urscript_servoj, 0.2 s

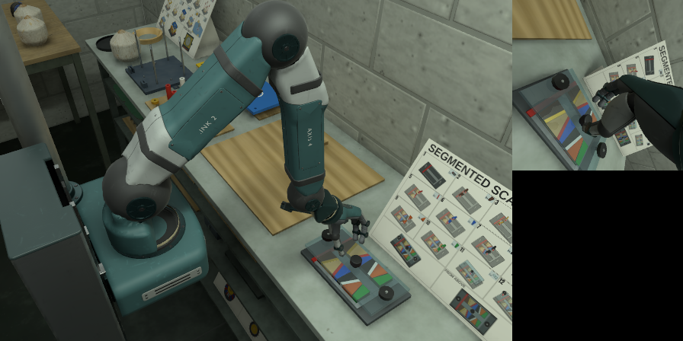R joints 13 40 134 -35 -30, 490 -102 96, 6 -32 -95, 98 19 -1, 46, tips 15 17 124, 24 77 125, 6 77 125. Torso joints 789. Base. Camera -55 -600 939, 38 65 -65, 86 -52 -2
servoj([0.2238, 0.7004, 2.3472, -0.6163, -0.5246])
rq_move(134)
set_thumb([0.015, 0.017, 0.124])
set_index([0.024, 0.077, 0.125])
set_middle([0.006, 0.077, 0.125])
set_torso([0.789])
set_base([0.000, 0.000, 0.0000])

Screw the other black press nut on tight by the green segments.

servoj([0.0923, 0.7166, 2.3705, -0.6542, -0.5145])
set_base([0.000, 0.000, -0.0002])
